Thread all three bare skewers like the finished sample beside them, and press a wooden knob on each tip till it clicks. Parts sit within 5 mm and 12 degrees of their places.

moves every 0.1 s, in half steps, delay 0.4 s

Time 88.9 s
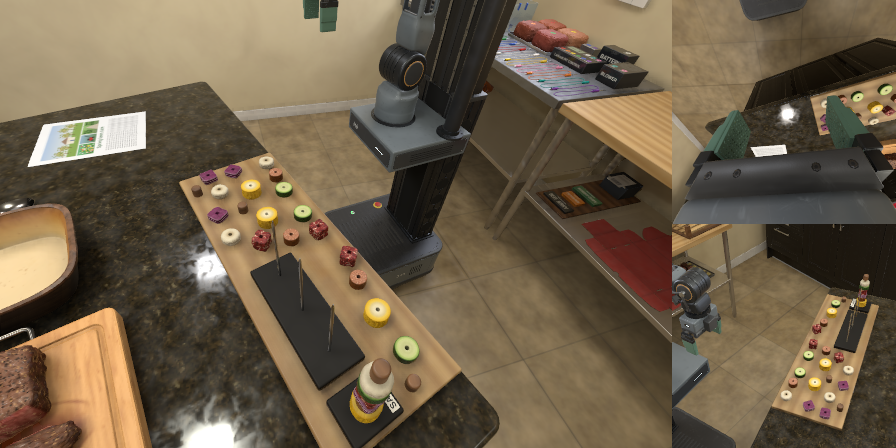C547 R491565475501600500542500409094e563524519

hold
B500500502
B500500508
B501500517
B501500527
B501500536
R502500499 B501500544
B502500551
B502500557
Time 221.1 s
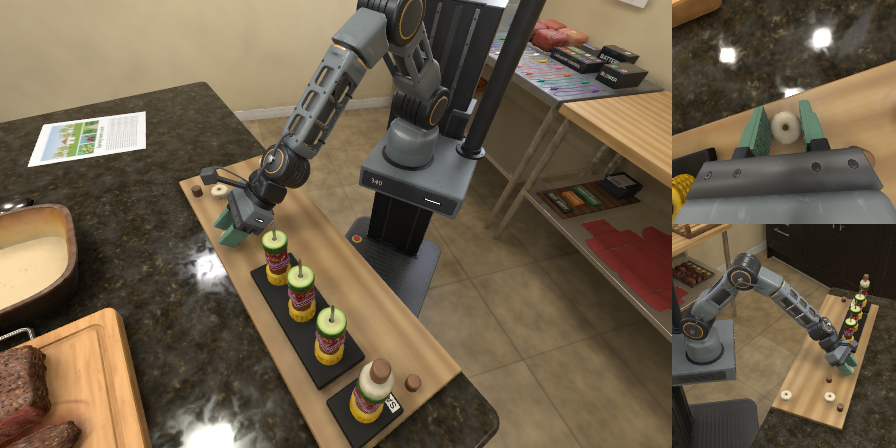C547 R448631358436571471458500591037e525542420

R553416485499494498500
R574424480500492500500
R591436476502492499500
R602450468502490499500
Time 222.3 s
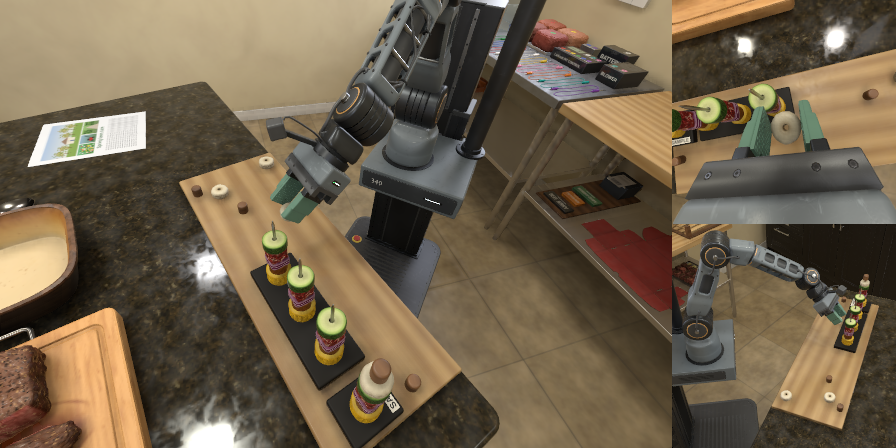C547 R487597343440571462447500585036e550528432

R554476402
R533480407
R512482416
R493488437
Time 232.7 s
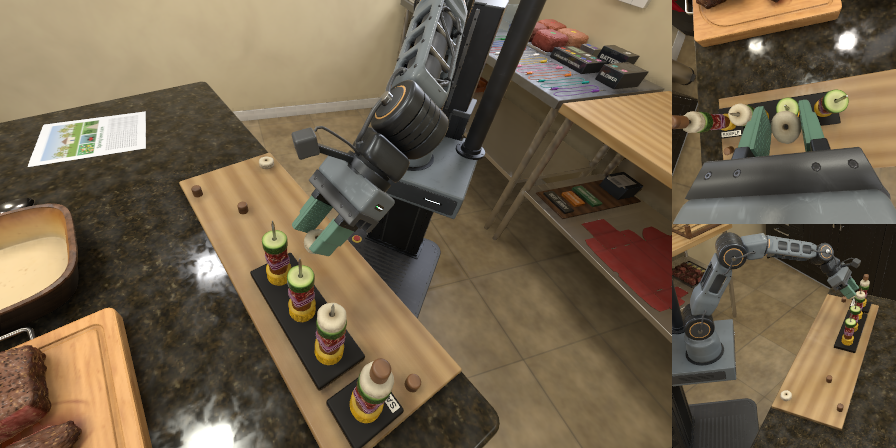C547 R494587320442571460444499583036e548534419

R483504490
R491508494
R496512498
R500520500
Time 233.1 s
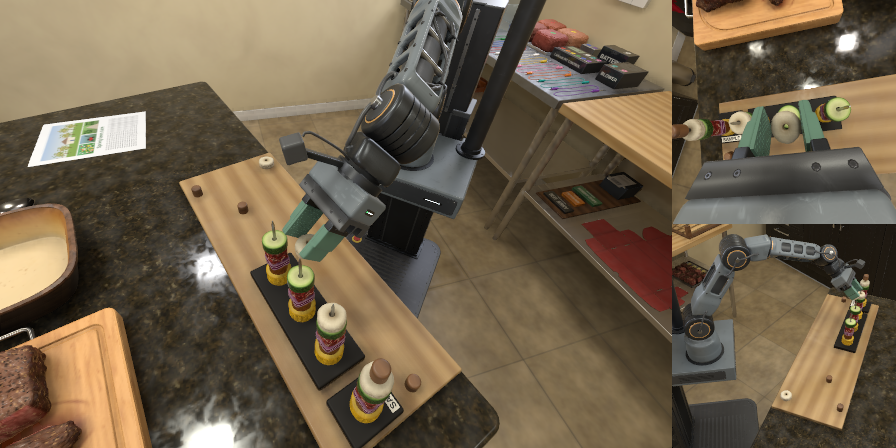C547 R490587317442571460444500583036e546536416

R500534500
R500546500
R500546500
R500538500500500500512
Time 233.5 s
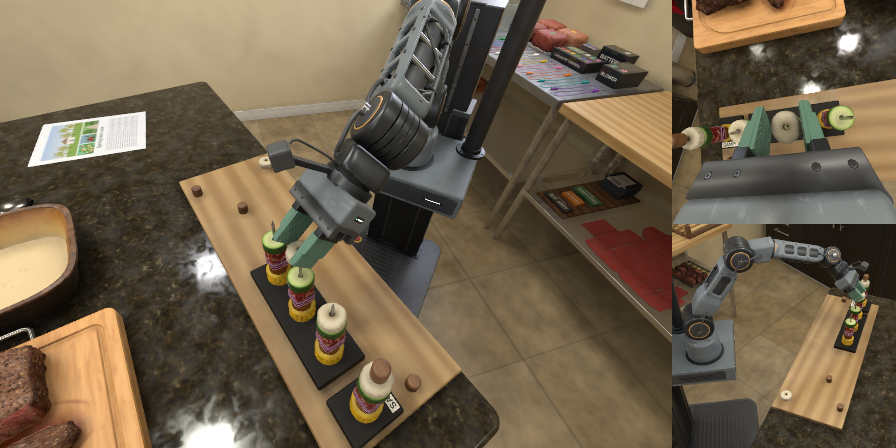C547 R488589316442571460443500583036e545537415

R500520500
R500508500
hold
hold
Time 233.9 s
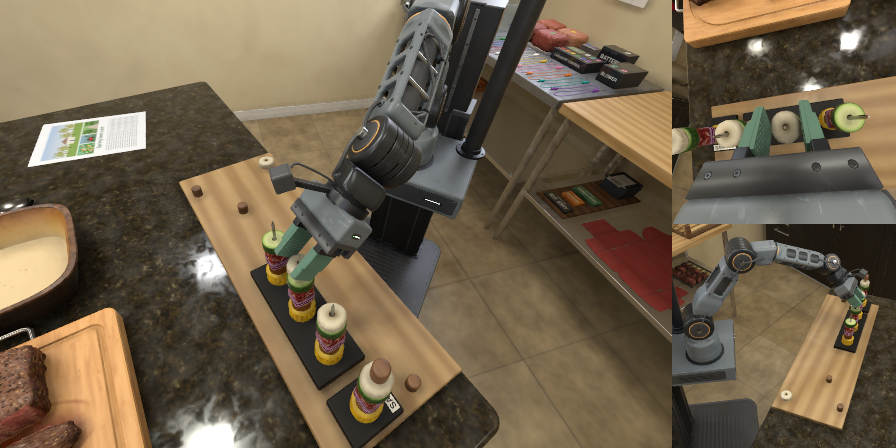C547 R488598316442571460444500583036e544538413

hold
hold
hold
R515500511
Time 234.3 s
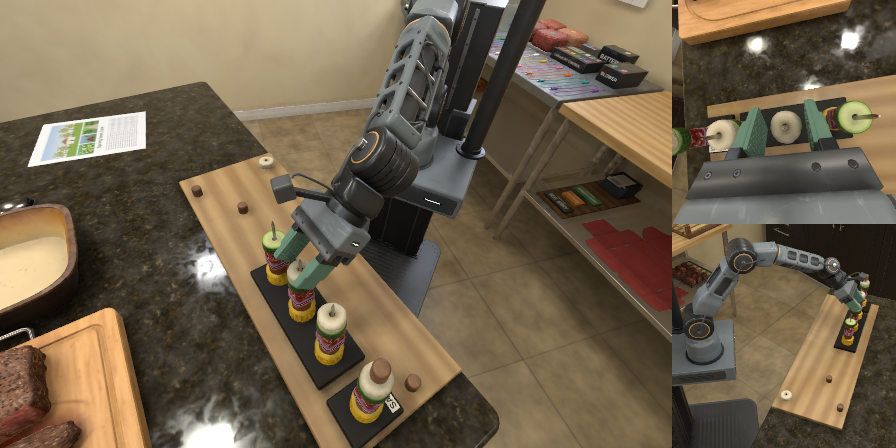C547 R488600316442571460444500583048e544539412

R532498529
R547498553498502501500
R549500573500504503500
R535504593500510500500
R515508602502514499500
R487512607502518499500
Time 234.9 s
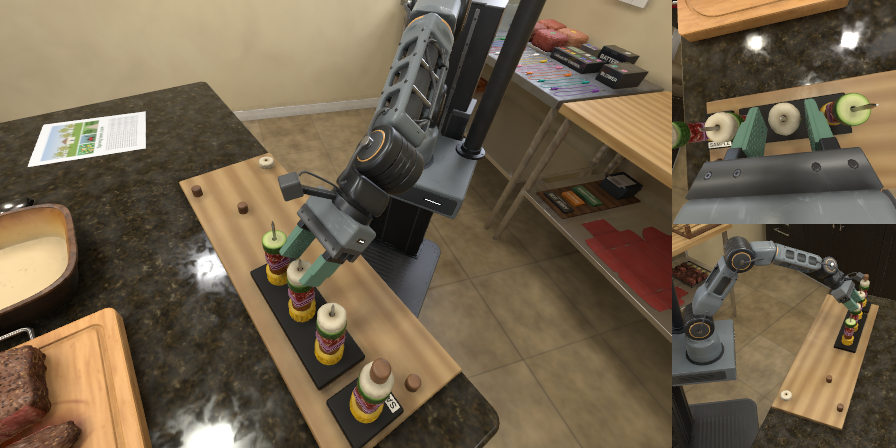C547 R491600319442571460443500582048e546537415

R468514608500520500500
R451516605500520500500
R443516600502520499500
R439518598502522499500
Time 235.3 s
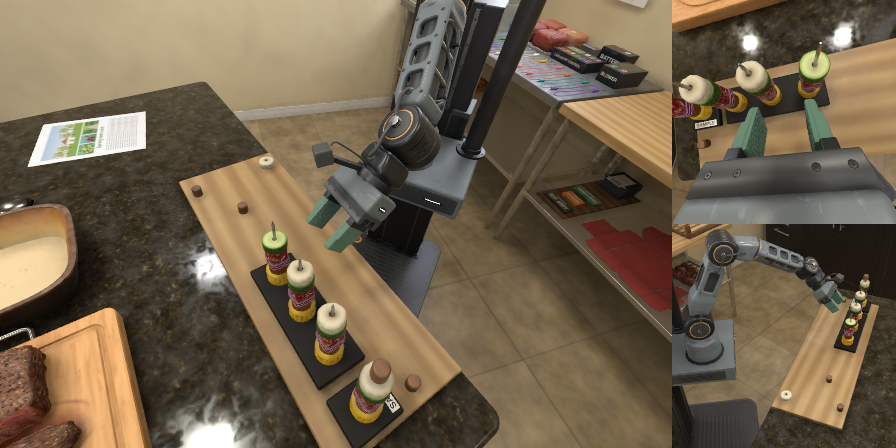C547 R498601339439571464450500586048e552528432

R441520597500522500500
R441522597501520502500
R444522598501520502500
R445522599500520500500
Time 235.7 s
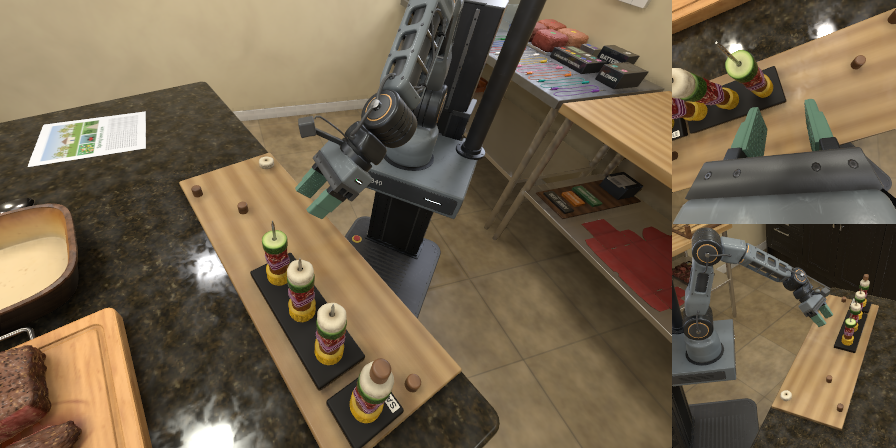C547 R488604360435571473462501593048e552525441

R448524600500520500500
R450526600501520502500
R453526601501520502500
R453526601500520500500
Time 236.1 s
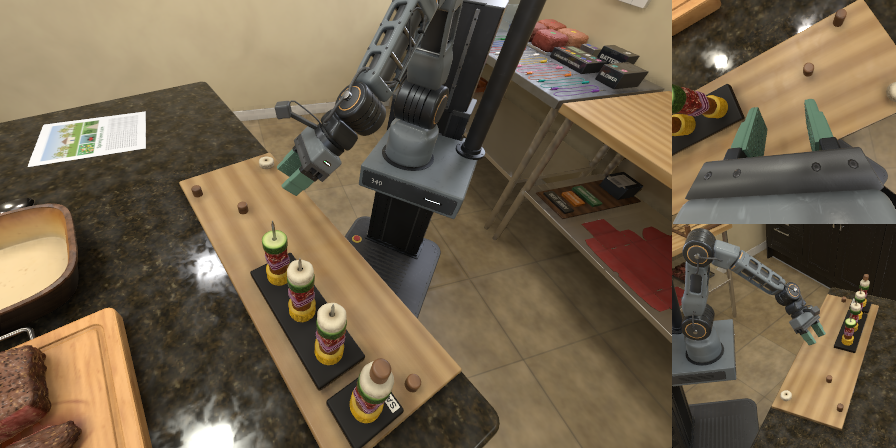C547 R476609381431571483476500597048e552524446

R453528601502520499500
R457530596502516499500
R463526587501512502500
R474518567501508502500
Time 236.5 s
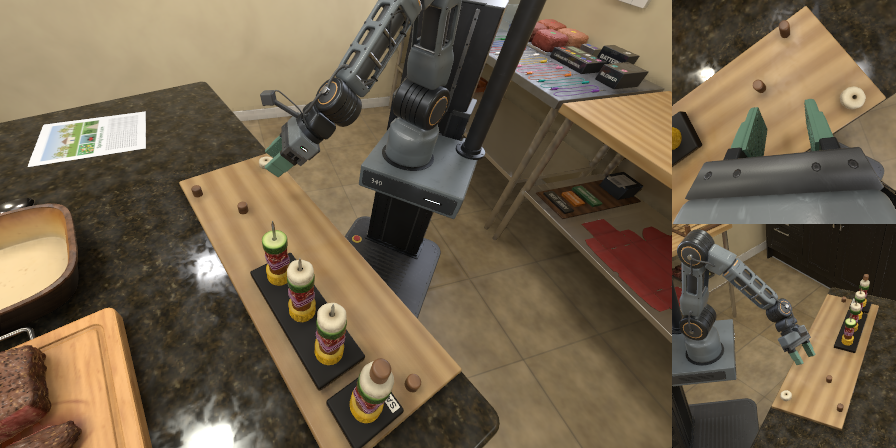C547 R466614401429570492490501599048e550524449

R484512543
R494506519
hold
R499500498
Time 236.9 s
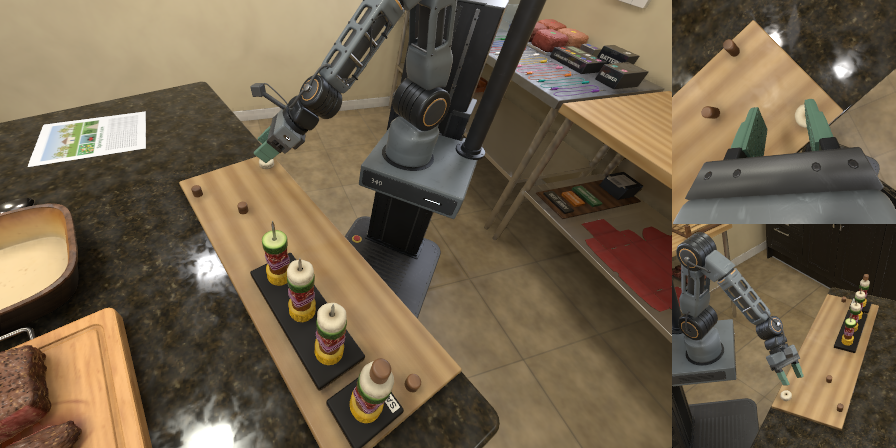C547 R458619421429571500500500600048e547525450

hold
R499504498
R500522497
R500540497500500500495
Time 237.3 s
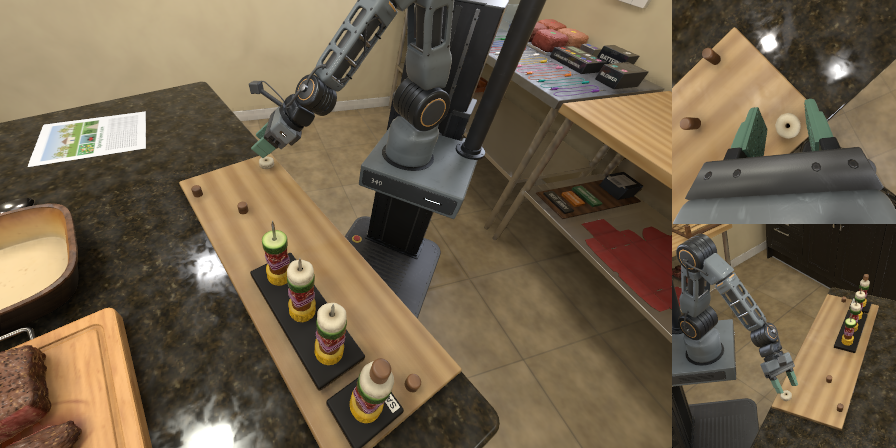C547 R457621424429571501501500600048e546525450

R499550498
R499544498
R502528499
R500510500498500501496
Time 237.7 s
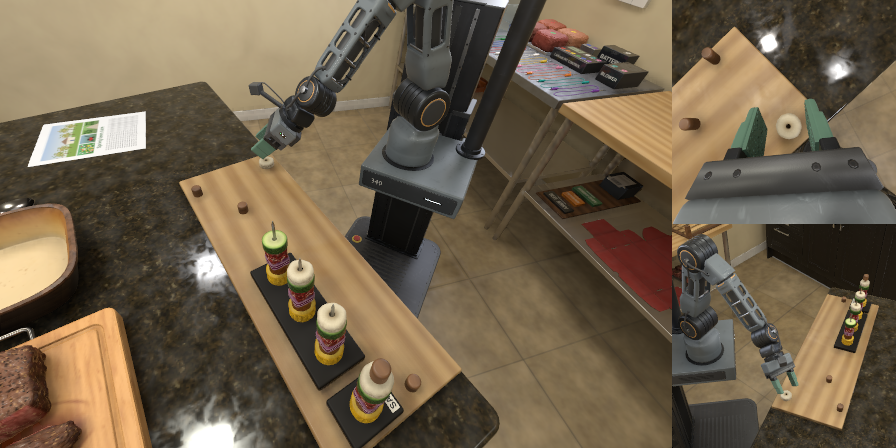C547 R456622424429571501501500600048e544525449

hold
R500500500500500500495
hold
hold
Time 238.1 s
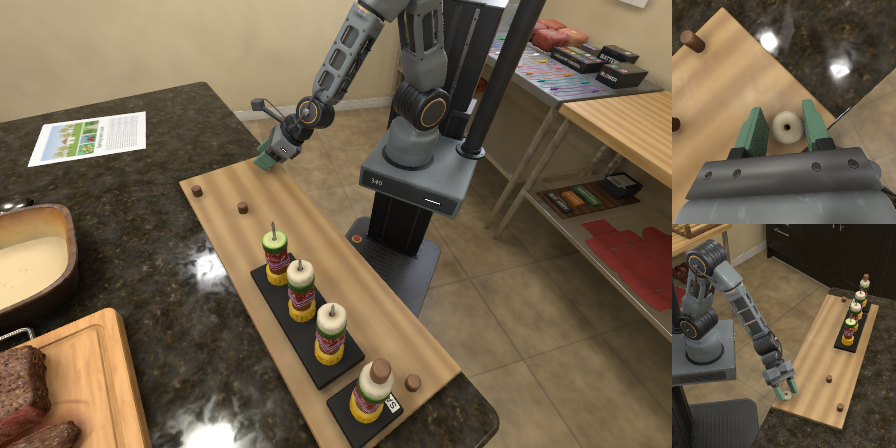C547 R456631424429571501501500600043e537527446

hold
R500488497500498500497
R503476493
R507464485500498500500
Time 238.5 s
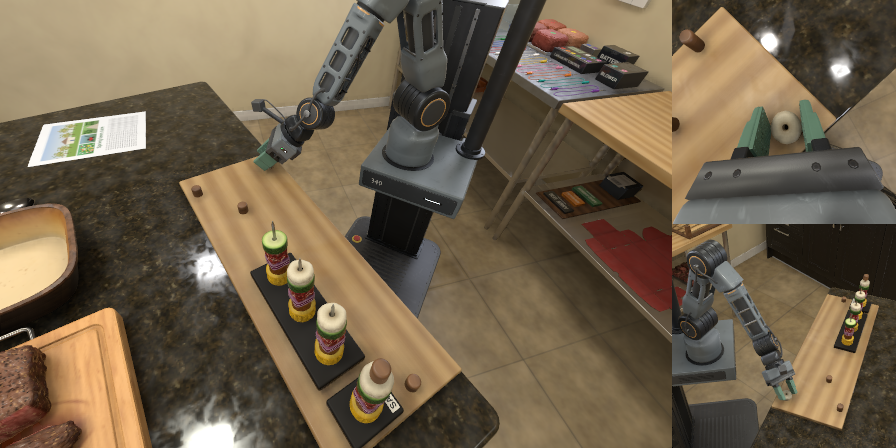C547 R457631424429571501501500600037e537527446

R509456474500496500497
R515452458502492499500
R519450443502488499500
R524450430500484500500
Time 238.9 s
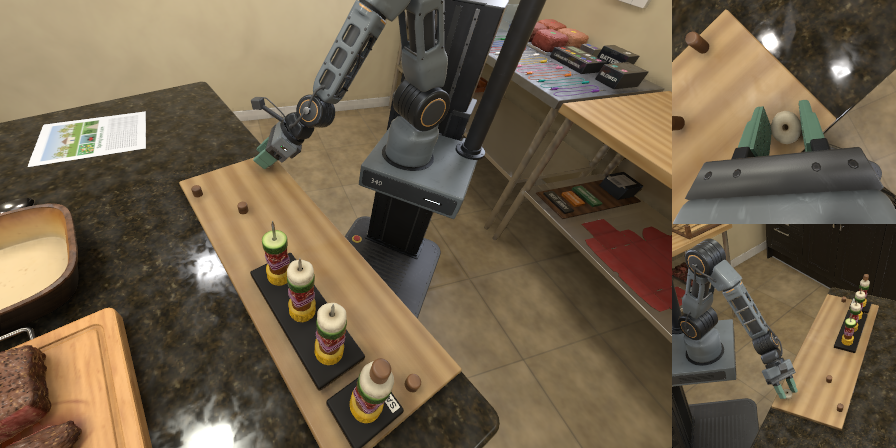C547 R457628423429571500500500600036e541526447

R527452420500480500500
R530452411500478500500
R533454404499478498500
R532454399499478498500
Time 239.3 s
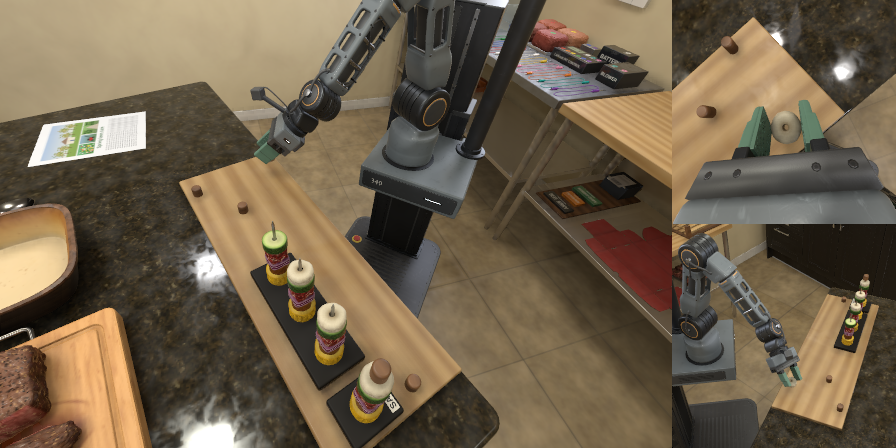C547 R460618413429571496494500600036e549524449

R534458398500478500500
R534462398500478500500
R534462398500478500500
R534462398499478498500
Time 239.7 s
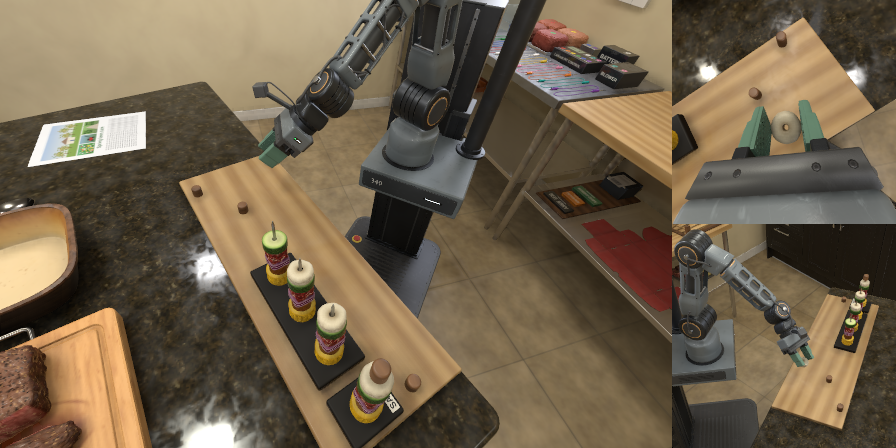C547 R467608394431571485479500598036e553524449

R533462397499478498500
R531462398500476500500
R530462399500478500500
R526464401500480500500
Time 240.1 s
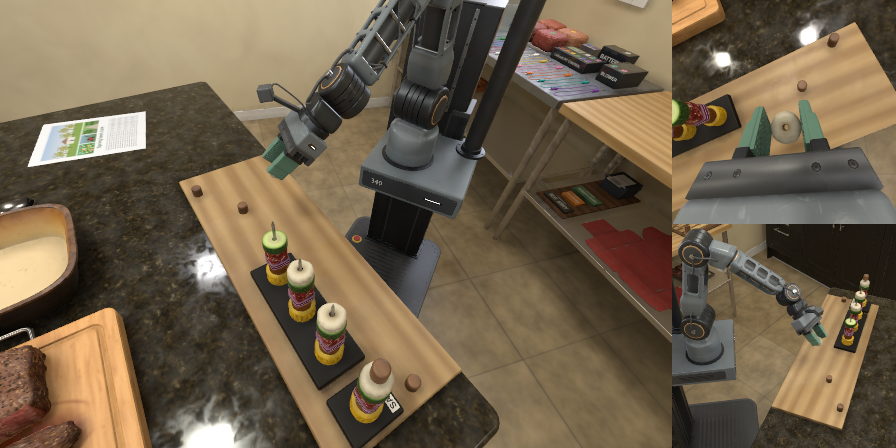C547 R474599373434571474464500593036e552525445

R521468407500484500500
R510476427498488501500
R502484450
R498492477
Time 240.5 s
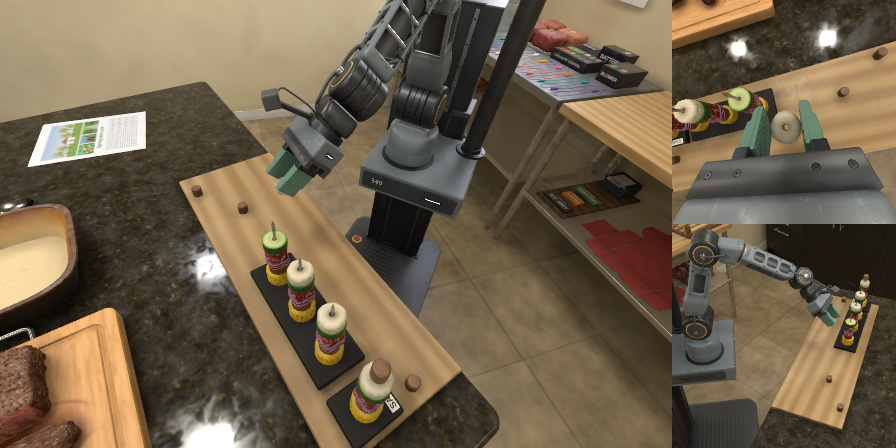C547 R480592352439571465450500586036e550526437

hold
hold
hold
hold
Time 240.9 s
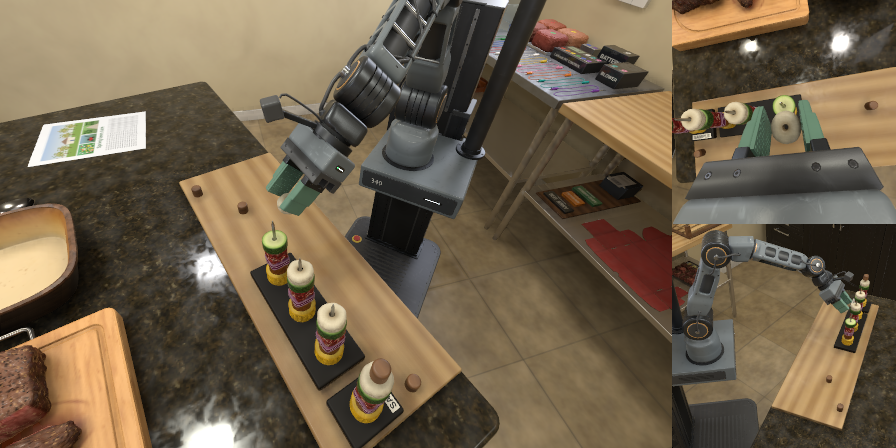C547 R483587338441570460444500583036e548529431

R487500492
R476500483
R471504479
R476504483
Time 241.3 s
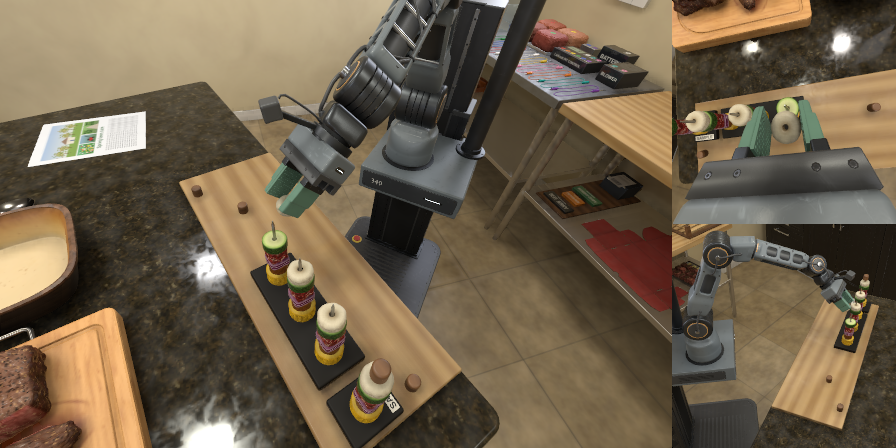C547 R482587338441570460444500583036e548528431

R483504490500498500500
R492508496
R497514500
R500520500
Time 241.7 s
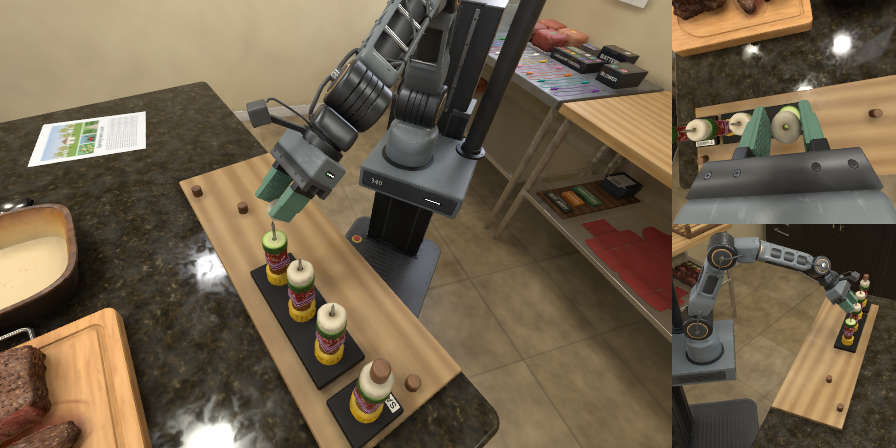C547 R478588334441570460444500583036e545531427

R499532498
R499546498
R500546500
R500538500500500500512
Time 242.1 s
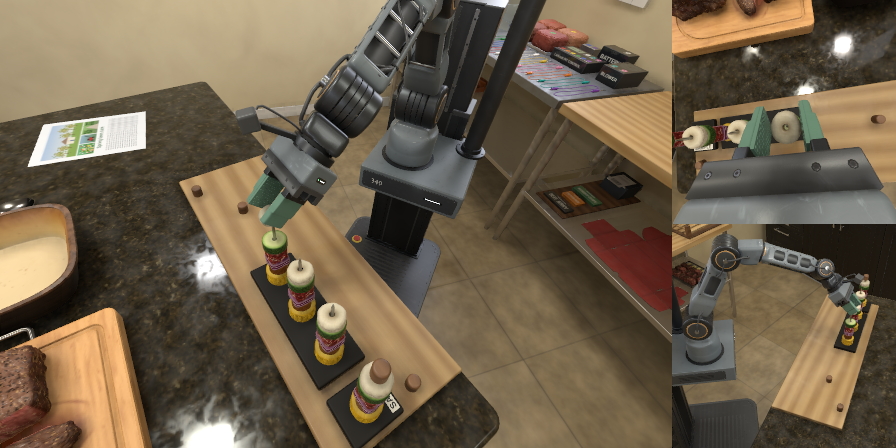C547 R476590334442570460443500582036e544531426

R500520500
hold
hold
hold
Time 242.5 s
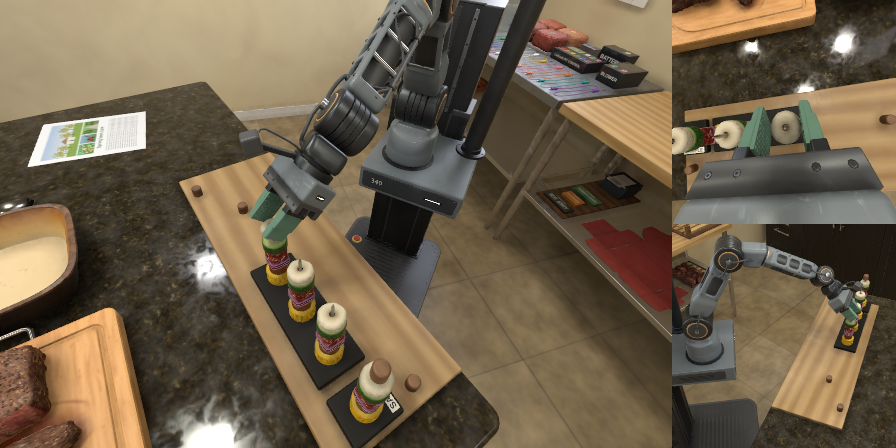C547 R476598333442571460443500582036e542533424

hold
hold
hold
R513484505
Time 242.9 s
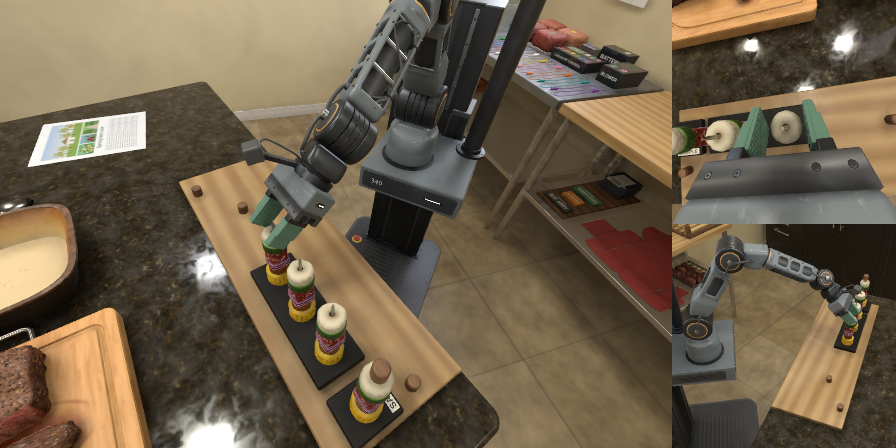C547 R476600333442570460443500582048e542533423

R528468512500500500484
R547456508
R561456497
R569470474
R572490453
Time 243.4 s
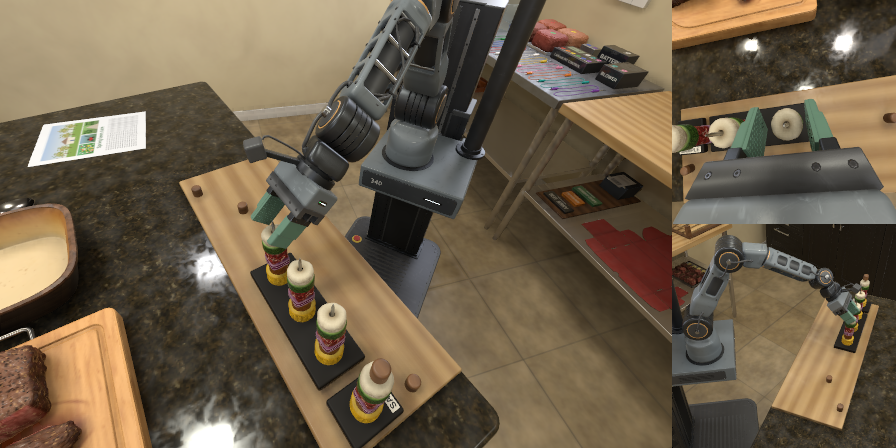C547 R479597335442570460443500582048e544531426

R570514429
R567530417
R566540413
R567546417499500498500
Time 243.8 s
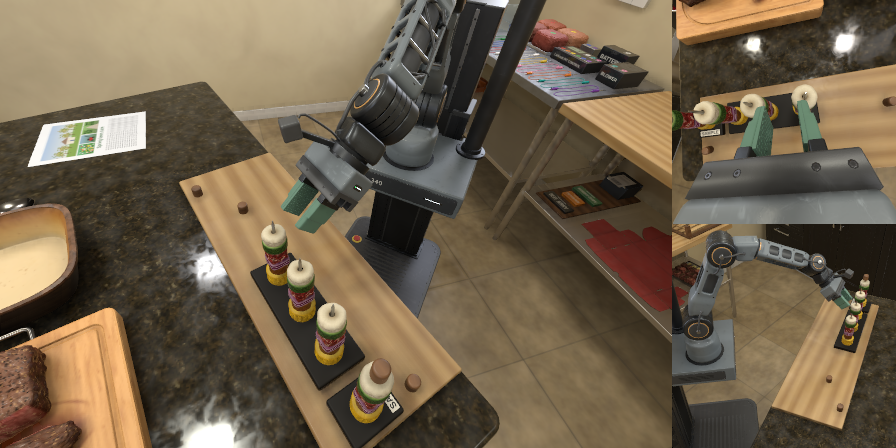C547 R493590330442570460443500582032e549530427

R567552422
R570556425
R570558429
R571558431
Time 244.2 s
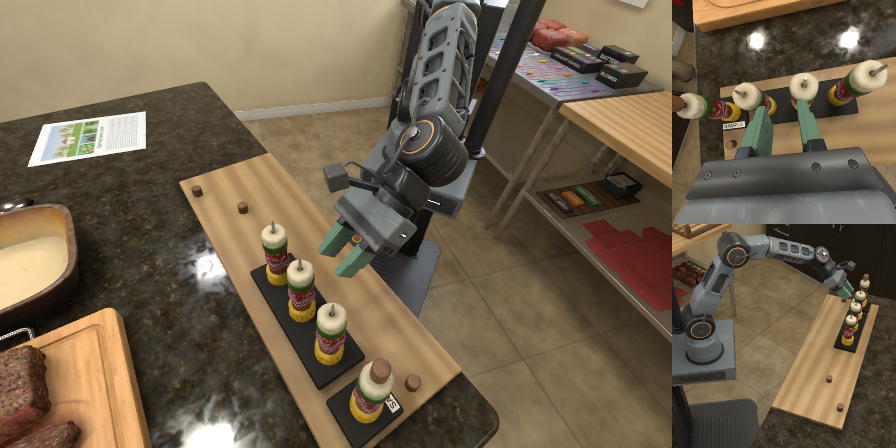C547 R507598313442571460443500582032e551537413

R569560435
R565558443
R551546457
R535530470
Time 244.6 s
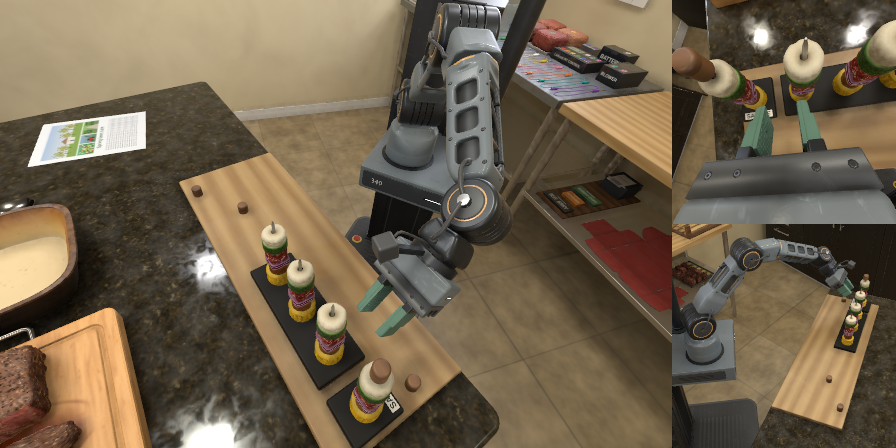C547 R521610298442571460443500582032e556549399

R517514486
hold
hold
hold
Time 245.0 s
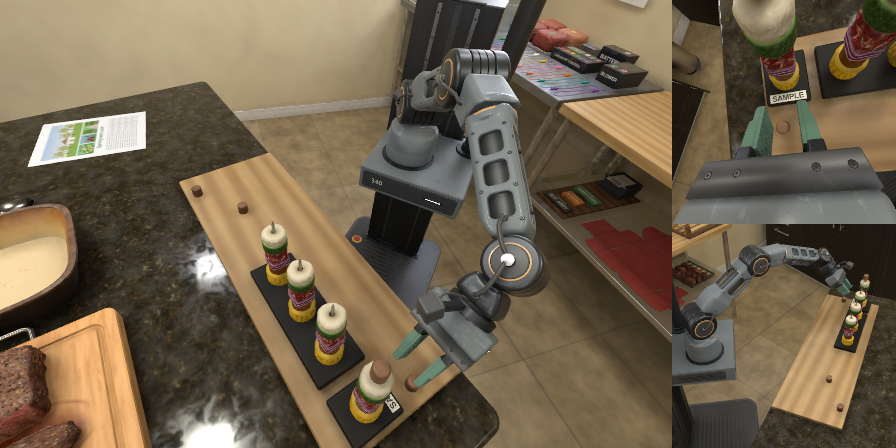C547 R532620288442571460443500582032e560560390

hold
R497522500
R496544498500502500490
R498554497
R499546498500500500500
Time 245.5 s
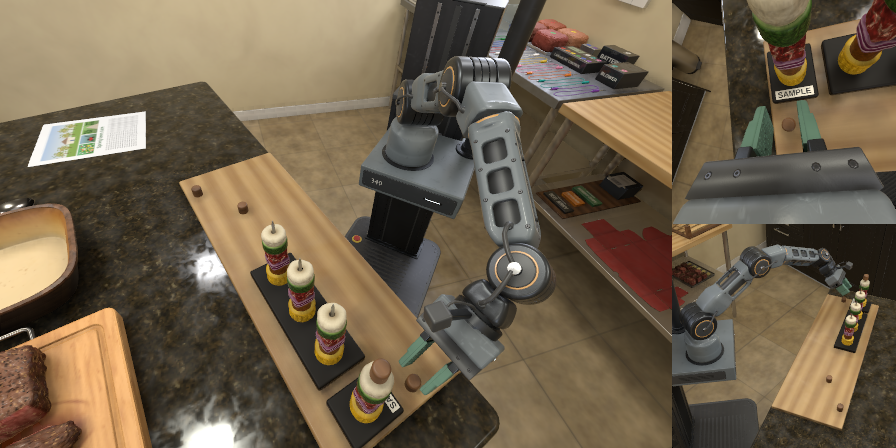C547 R533620288442571460443500582032e561561389

R501526502
R501512502
hold
R500500500500500500478
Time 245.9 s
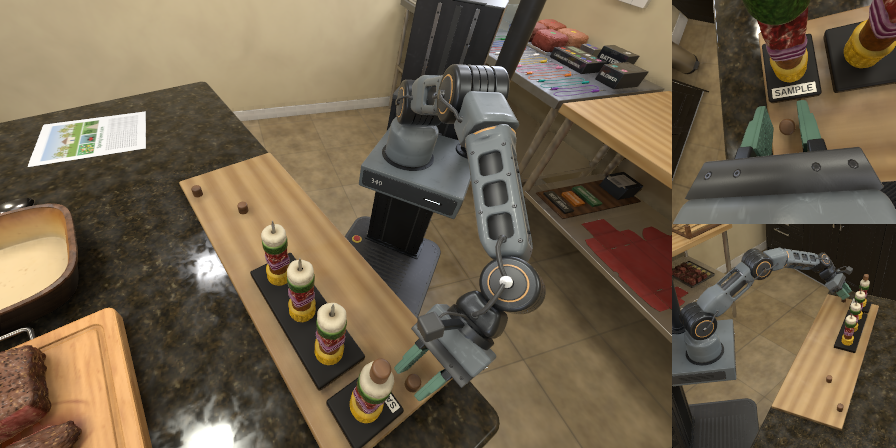C547 R533629287442571460444500583031e560565387

hold
hold
hold
R498480501
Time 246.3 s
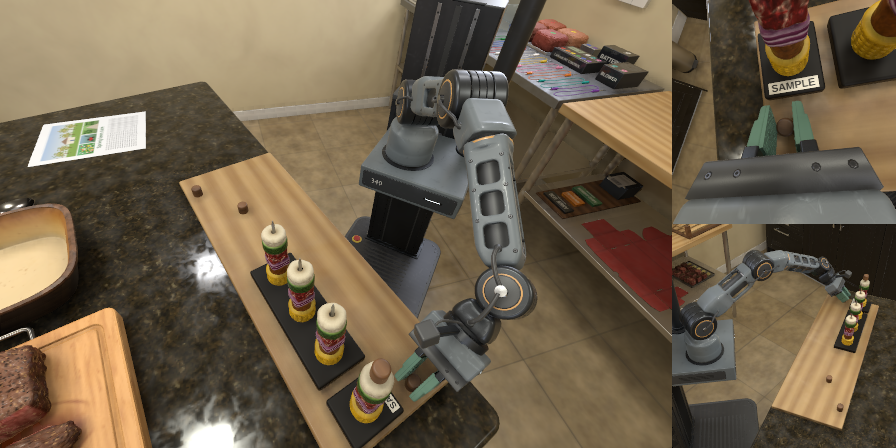C547 R533631288442571460443500583022e560565387

R495460503
R489434512
R480422521
R470412531
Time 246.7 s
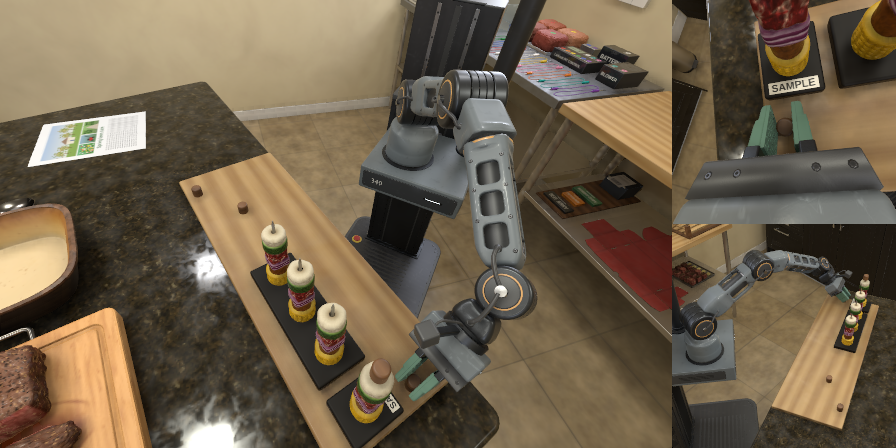C547 R533631288442571460443500582020e560565387

R460412537
R454416542
R450418544
R445422543
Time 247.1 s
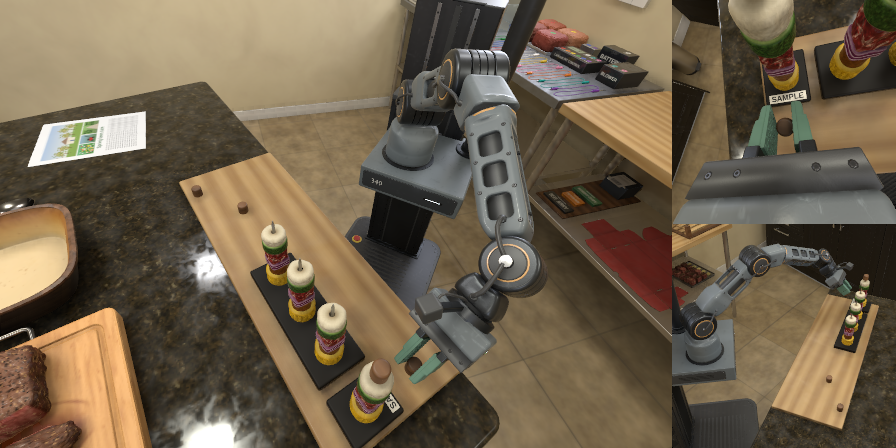C547 R529615291442571460443500582020e559555393

R442428536
R437442522
R440456508
R451472495
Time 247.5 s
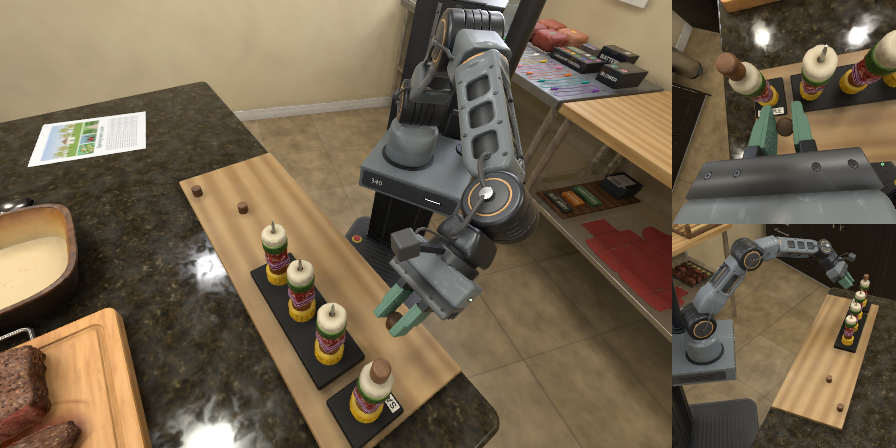C547 R519597300442571460443500582020e555544403

R463486489
R479496490
hold
hold
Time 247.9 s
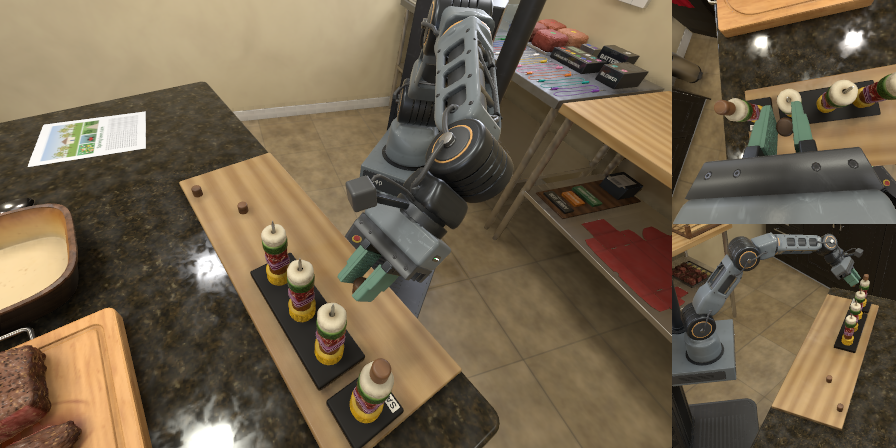C547 R507588302442571460443500582020e551543406

hold
R493500493
R485500489
R482504488
